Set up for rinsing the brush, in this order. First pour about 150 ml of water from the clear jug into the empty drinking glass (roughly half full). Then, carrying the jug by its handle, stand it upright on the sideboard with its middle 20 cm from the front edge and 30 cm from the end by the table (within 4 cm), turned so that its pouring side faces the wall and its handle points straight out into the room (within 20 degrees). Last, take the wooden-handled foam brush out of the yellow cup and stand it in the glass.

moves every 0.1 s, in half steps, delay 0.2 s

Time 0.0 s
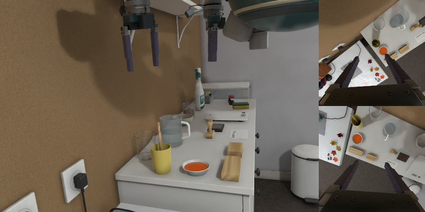C512 R547513477494600496507504600080e604461494 L489512437500599511578493562080e478455376

hold
R500504500 L500504500
R500514500e500514500 L500514500e500514500
R500528500e500528500 L500528500e500530500
R500542500e500542500 L500540500e500542500
R500550500e500548500 L500550500e500544500
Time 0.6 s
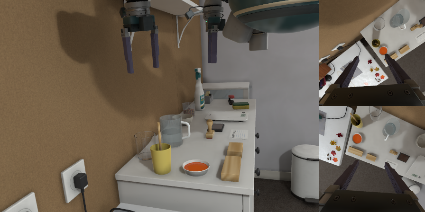C512 R547518477494600496507504600080e604464494 L489516437500599511578493562080e478458376

R500554500e500550500 L500554500e500544500
R500548500e500546500 L500550500e500542500
R500544500e500542500 L500544500e500540500
R500538500e500540500 L500538500e500540500
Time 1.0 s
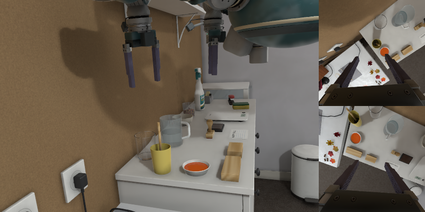C512 R547527477494600496507504600080e604474494 L489526437500599511578493562080e478467376

R500538500e500540500 L500538500e500540500
R500540500e500540500 L500540500e500540500
R500540500e500540500 L500540500e500540500
R500538500e500538500 L500538500e500540500
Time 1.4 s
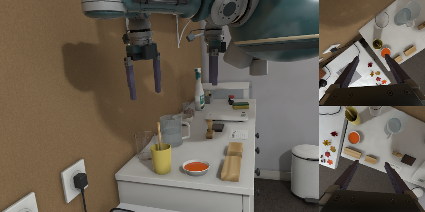C512 R547537477494600496507504600080e604483494 L489535437500599511578493562080e478476376

R500538500e500538500 L500538500e500540500
R500538500e500540500 L500538500e500540500
R500538500e500540500 L500538500e500540500
R500532500e500536500 L500532500e500540500
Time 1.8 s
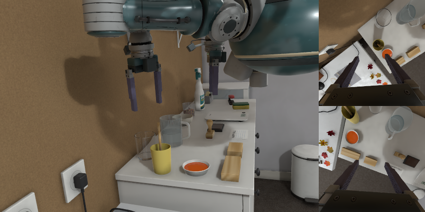C512 R547545477494600496507504600080e604491494 L489543437500599511578493562080e478484376

R500520500e500524500 L500520500e500532500
hold
hold
hold
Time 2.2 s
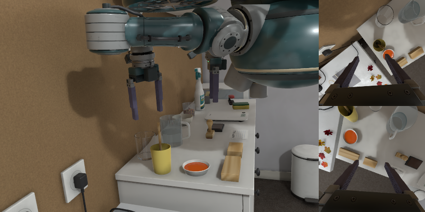C512 R547548477494600496507504600080e604496494 L489547437500599511578493562080e478490376

hold
hold
R496510505502502506460
R491522512503504515500
R487536519505508524500
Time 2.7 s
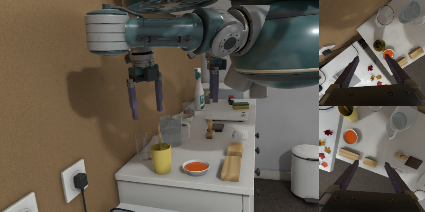C512 R546549478492600497507504600080e604496494 L489547437500599511578493562080e478490376

R483544525508510531500
R480548527509510536500
R480548527509510536500
R480546527509510536500
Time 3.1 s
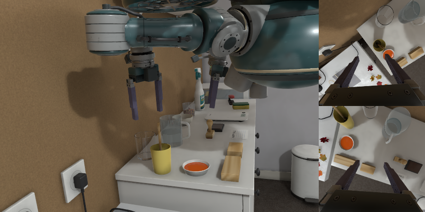C512 R543557482472596503513501599061e613503496 L489547437500599511578493562080e478490376

R482546526509510536500
R483546527509510536500
R483546527509510536500
R481544529509510536500
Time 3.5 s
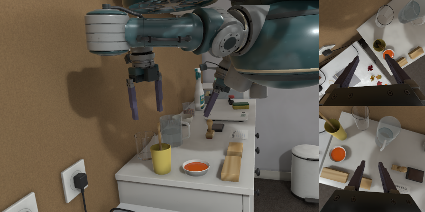C512 R540566487452587510519500598040e624514494 L489547437500599511578493562080e478490376

R483544527510512534500
R483542527510512534500
R482538523509508536500e530572446
R482528516507504530500e523586426
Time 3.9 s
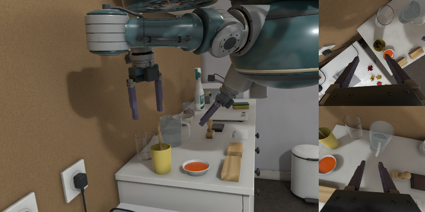C512 R536575493433572519527499596040e631525488 L489547437500599511578493562080e478490376

R493524515507506520500e517584415
R502516513504506509500e509552441
R504508509e504520475
hold
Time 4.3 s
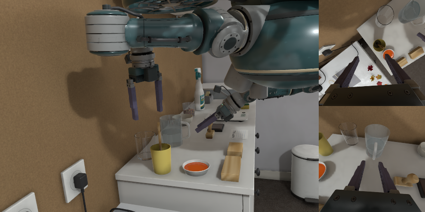C512 R534581496422558526531500595040e635540474 L489547437500599511578493562080e478490376

hold
hold
R488508504
R476514508500502500500
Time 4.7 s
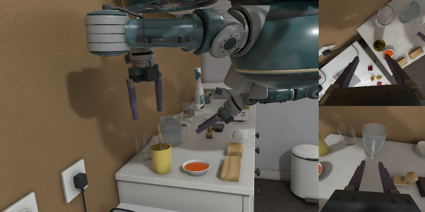C512 R534582497422557526532500595040e635540473 L489547437500599511578493562080e478490376

R462522513
R455528516
R456530515
R462526513
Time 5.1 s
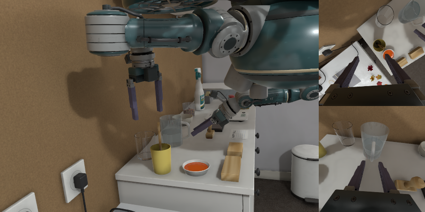C512 R527586499423557527532500595040e627542473 L489547437500599511578493562080e478490376

R473522510
R480514507
R490508503
hold
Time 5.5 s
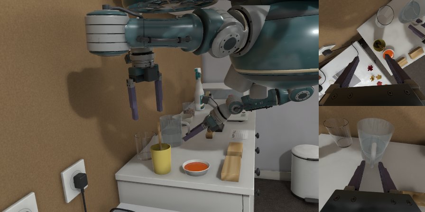C512 R520590502422557527532500595040e619542473 L489547437500599511578493562080e478490376

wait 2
R501500502500500500460
hold
R500500500
hold
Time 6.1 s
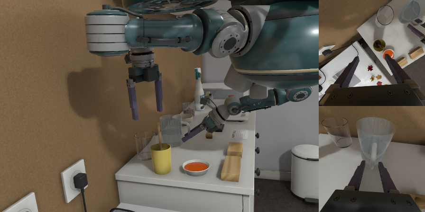C512 R520591502423557527533500595040e618542473 L489547437500599511578493562080e478490376

hold
hold
hold
hold
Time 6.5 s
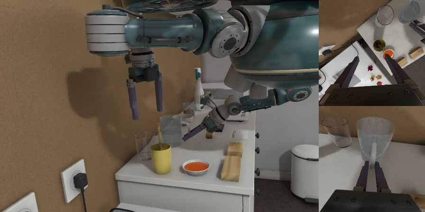C512 R520591502423557527533500595010e618542473 L489547437500599511578493562080e478490376

hold
hold
R500492500
R498480501
R495460504500498500500
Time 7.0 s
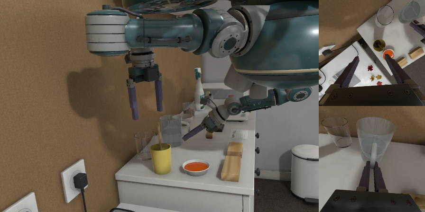C512 R520590502423558527533500595010e619542473 L489547437500599511578493562080e478490376

R489440508501492502500
R486432511507484500500
R482438513519480496500
R478450511526476491500e483456537
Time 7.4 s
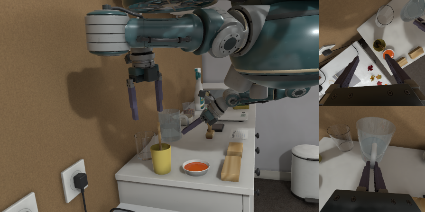C512 R519581503423559523527498596010e619537479 L489547437500599511578493562080e478490376

R477460509526474491500e476454535
R476466511524476489500e474456529
R476472508526476488500
R475474503528478487500
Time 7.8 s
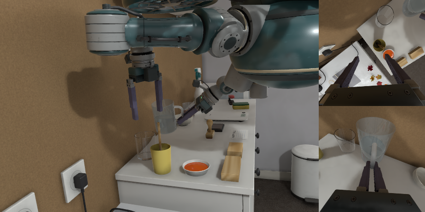C512 R513571505424562520506477597010e614527486 L489547437500599511578493562080e478490376

R477478502527478485500
R476482498525482484500
R476484495528484484500
R478490491529486486500
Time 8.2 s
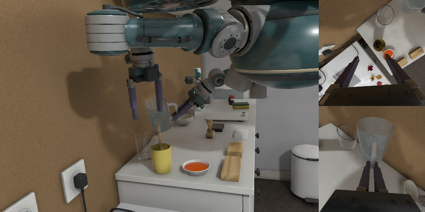C512 R509568505430568521488459590010e607520488 L489547437500599511578493562080e478490376

R482496486529490486500
R487498485523494488500
R491498487517496493500
R495498494510498497500
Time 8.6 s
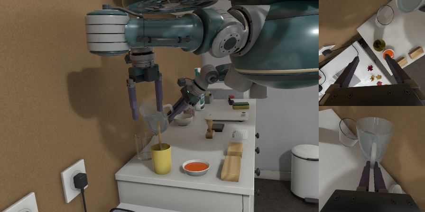C512 R505567502435570529478446581010e599517486 L489547437500599511578493562080e478490376

hold
hold
hold
hold
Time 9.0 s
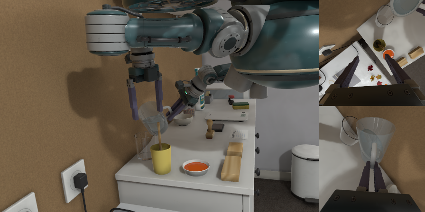C512 R505567501436570532476443578010e598517486 L489547437500599511578493562080e478490376

hold
R498496501
R497496502
hold
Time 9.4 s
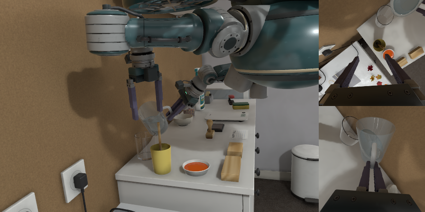C512 R505567501436570532476443578010e598517486 L489547437500599511578493562080e478490376

hold
hold
R500498500
hold
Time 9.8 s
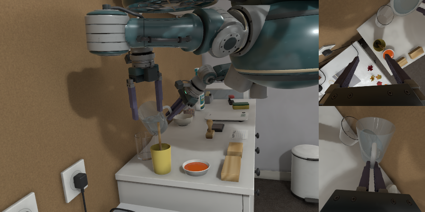C512 R505567502436570532476443578010e598517486 L489547437500599511578493562080e478490376

hold
hold
hold
hold
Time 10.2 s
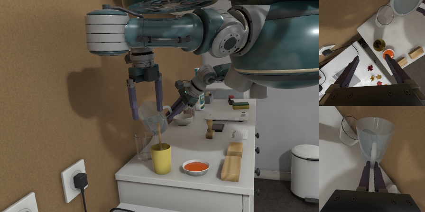C512 R505567502436570532476443578010e598517486 L489547437500599511578493562080e478490376

hold
hold
hold
hold
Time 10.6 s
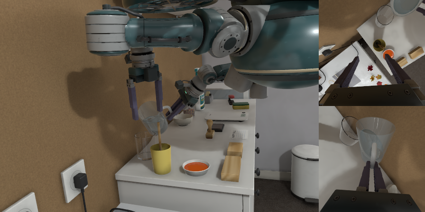C512 R505567502436570532476443578010e598517486 L489547437500599511578493562080e478490376

hold
hold
hold
hold
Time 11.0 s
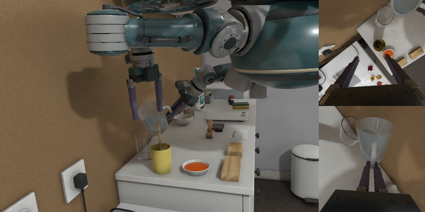C512 R505567502436570532476443578010e598517486 L489547437500599511578493562080e478490376

hold
hold
hold
hold
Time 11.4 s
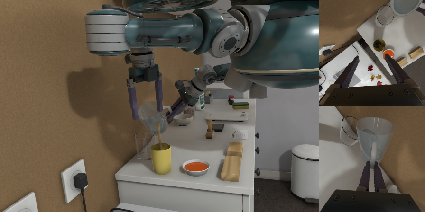C512 R505567502436570532476443578010e598517486 L489547437500599511578493562080e478490376

hold
hold
hold
hold
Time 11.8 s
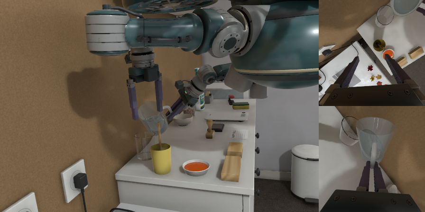C512 R505567502436570532476443578010e598517486 L489547437500599511578493562080e478490376

hold
hold
hold
hold
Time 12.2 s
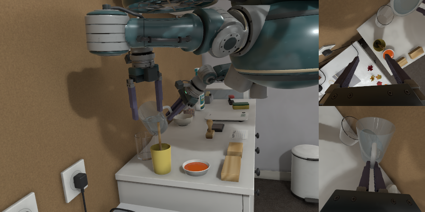C512 R505567502436570532476443578010e598517486 L489547437500599511578493562080e478490376

hold
hold
hold
hold
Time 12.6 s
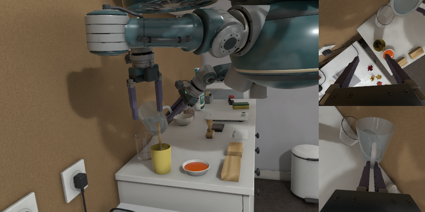C512 R505567502436570532476443578010e598517486 L489547437500599511578493562080e478490376

hold
R500496500503500500500
R499492496513500498500
R497486492524500495500
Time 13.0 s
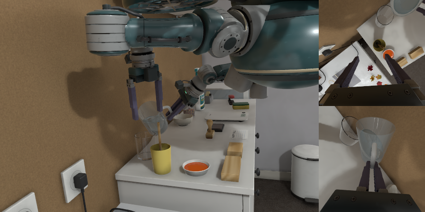C512 R505567502437570532476442578010e598517486 L489547437500599511578493562080e478490376

R497484492528500491500
R498484497528500491500
R499484498528500491500
R499484498527498493500e475480493
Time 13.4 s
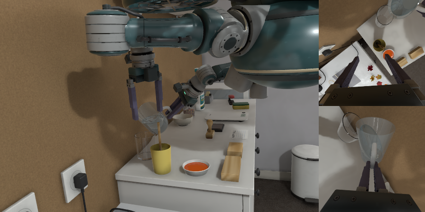C512 R505564500442566547471429564010e594516484 L489547437500599511578493562080e478490376

R499486498520498493500e478476497
R498492501510500497500e486484498
R499496498507500500500e489488498
R499494498507500500500e489486498
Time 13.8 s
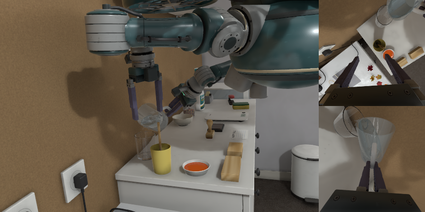C512 R504562500445563555467423555010e590513482 L489547437500599511578493562080e478490376

R499494498506500498500e490488497
R500494500506500498500e490490497
R499496498507500500500e493490498
R498494497507500500500e492496496
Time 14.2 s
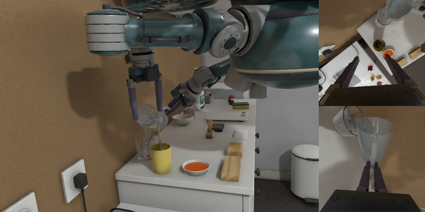C512 R504562500446561558465421551010e588510482 L489547437500599511578493562080e478490376

R499494498507500500500
R499494498506500498500
R499494498506500498500
R499494498507500500500
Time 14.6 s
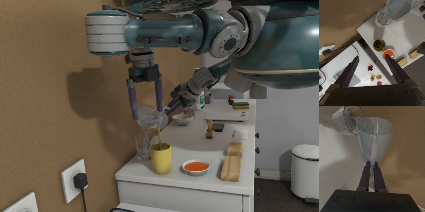C512 R504561499447559561464419547010e586509481 L489547437500599511578493562080e478490376

R499494498507500500500
R498496497506500498500
R498494497506500498500
R499494498507500500500
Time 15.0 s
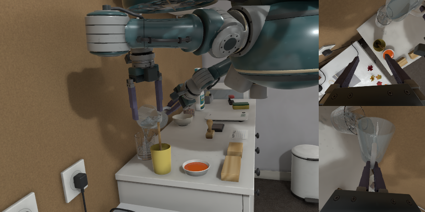C512 R504560499449557564463418543010e585509479 L489547437500599511578493562080e478490376

R499494498507500500500
R499496498507500500500
R498496497506500498500
hold
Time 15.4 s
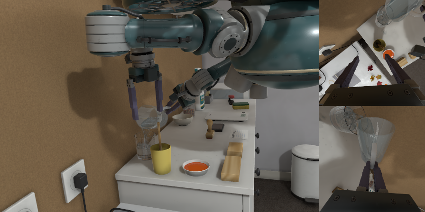C512 R504559498449555567462416539010e583509478 L489547437500599511578493562080e478490376

R500504503491498504500
R504514509476498511500
R507518512466500515500
R503518510465502513500
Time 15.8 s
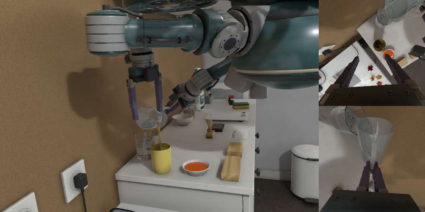C512 R504560499447558562463418545010e585509480 L489547437500599511578493562080e478490376

R500516507465502513500
R501516504466500515500
R502514503466500515500
R501514502465500513500
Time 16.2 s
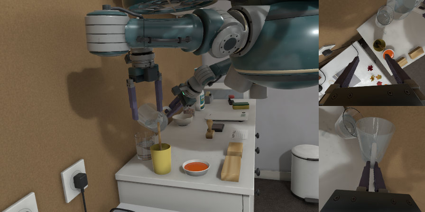C512 R505565500441567544472431566010e592511485 L489547437500599511578493562080e478490376

R504510509466502515500
R514506519467504517500
R529504519467506519500
R540504510467510519500
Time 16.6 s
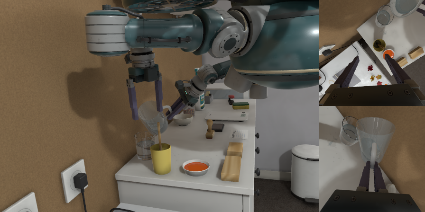C512 R507567503434569528479447582010e599513488 L489547437500599511578493562080e478490376

R552508504470514520500e576532511
R559512499471518521500e581540502
R564516493473520520500e584544493
R567518486474522519500
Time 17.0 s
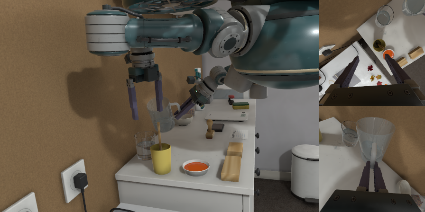C512 R516568504427565521493462592010e614518491 L489547437500599511578493562080e478490376

R570522483476524518500
R571526482475526516500
R572532479475526516500
R572536477475526513500e574544445
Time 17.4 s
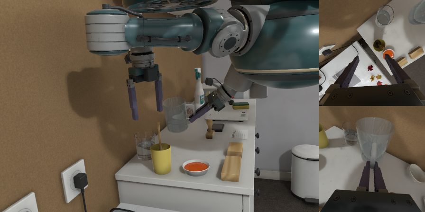C512 R531573500423560523513480597010e632528486 L489547437500599511578493562080e478490376

R569544476478524511500e565552427
R562550479482522509500e554556408
R548550484489516506500e535548412
R533548488497510502500e516536431
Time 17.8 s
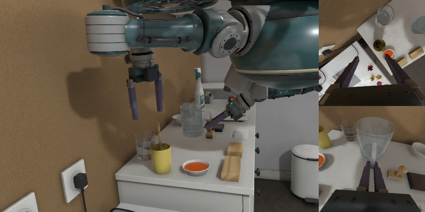C512 R546583495423557527533499595010e646538471 L489547437500599511578493562080e478490376

R518540494e505522456
R508530497e498512477
R503516500e496506491
Re498502497
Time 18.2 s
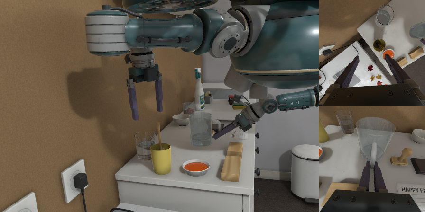C512 R550590494423557529535500594010e648543461 L489547437500599511578493562080e478490376

hold
hold
hold
R500502500500500497530
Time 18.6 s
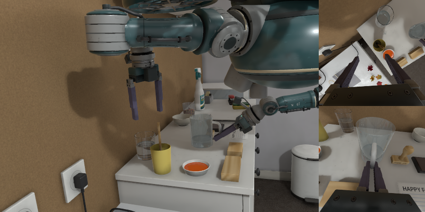C512 R550591494423557529535500594010e648543461 L489547437500599511578493562080e478490376

hold
hold
R500502500500500500500
hold
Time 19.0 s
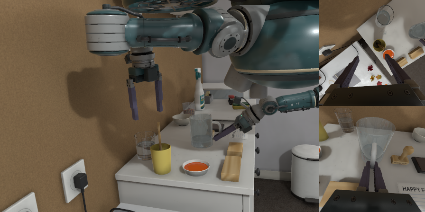C512 R550591494423557529535500594010e648543461 L489547437500599511578493562080e478490376

hold
hold
hold
R504496499
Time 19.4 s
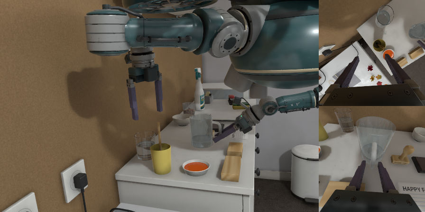C512 R550591494423557529535500594040e648544461 L489547437500599511578493562080e478490376

R515488494e516498488
R529480489e528496477
R543470484e540492470
R545466484e543486468
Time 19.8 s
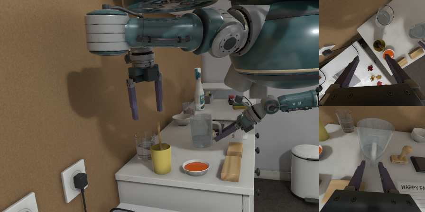C512 R553589493423557529535500594040e651543459 L489547437500599511578493562080e478490376

R539470486e536486471
R527480490e525490479
Re512496489
hold
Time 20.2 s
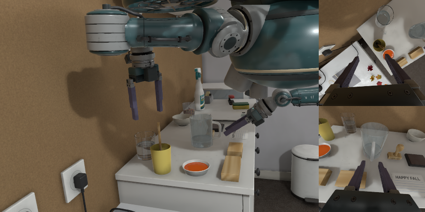C512 R561583490423557529535500594040e658540453 L489547437500599511578493562080e478490376

R500500500
hold
hold
R500492500 L500494500
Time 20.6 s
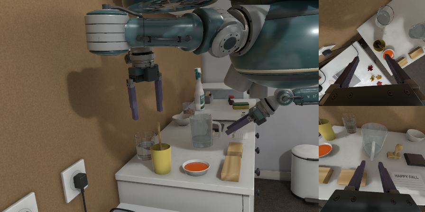C512 R562582490423557529535500594040e659540452 L489547437500599511578493562080e478490376

R500480500e498482501 L500480500e500480500
R500464500e498464501 L500464500e500462500
R498452501e498454501 L500452500e500454500
R498446501e501454502 L500446500e500456500
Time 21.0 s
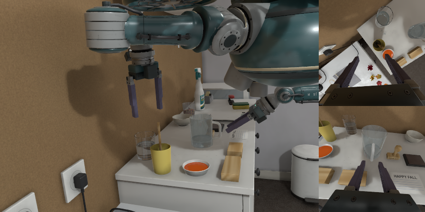C512 R562577490423557529535500594040e659537452 L489541437500599511578493562080e478486376

R500448500e501456502 L500448500e500458500
R500458500e500458500 L500456500e500460500
R500460500e499458498 L500460500e500458500
R499458498e500458500 L500458500e500456500
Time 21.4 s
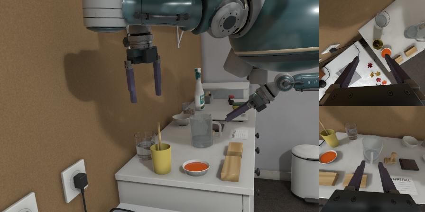C512 R561568490423557529535500594040e659527453 L489532437500599511578493562080e478477376

R500460500e500458500 L500460500e500458500
R500468500e499458498 L500468500e500458500
R500480500e498470497 L500482500e500466500
hold
